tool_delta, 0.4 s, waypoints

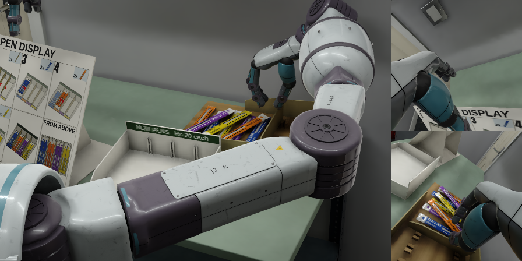R 138 744 1356, -6 100 2, -91 -6 40, 18, tips 21 39 153, 30 77 154, 6 78 155. L -421 531 1417, 0 100 0, -9 0 -100, 119, tips 22 14 152, 30 -130 154, 6 -130 154. Base. Camera 852, -3 52 86, 100 5 0

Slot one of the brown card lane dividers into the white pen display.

R504497516500500501502t500499500i500501500m500500500 L500500500 B500499500
